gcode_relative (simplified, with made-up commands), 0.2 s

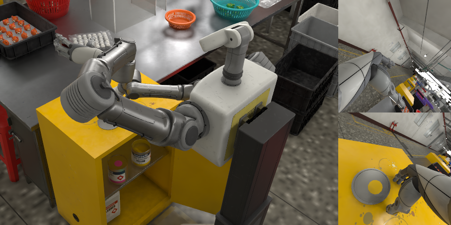R 689 11 448, 0 0 -100, 83 57 0, 74, tips 11 6 133, 25 96 136, 6 96 135, -11 98 131. L 538 268 1039, 90 -42 -7, -43 -89 -13, 104, tips 9 10 133, 25 -112 135, 7 -113 135, -11 -113 131. Camera -510 966 1797, 49 -57 -66, -73 -68 5

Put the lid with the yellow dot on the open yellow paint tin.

T1 G91 G1 X-0.6 Y0.6 Z-9.3 A0.0 B0.0 C0.0 S74.0
